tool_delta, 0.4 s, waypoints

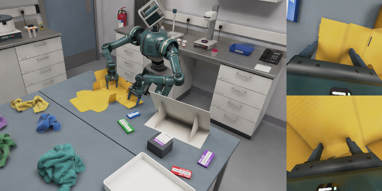R -236 1013 1768, 0 100 0, -90 0 -44, 75. L -41 1010 1537, -24 96 -16, -64 -3 77, 100. Base. Camera 1028, 2 53 85, 100 -4 0

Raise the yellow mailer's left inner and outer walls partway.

R500500516501500500501 L515520468496480495499 B500500500
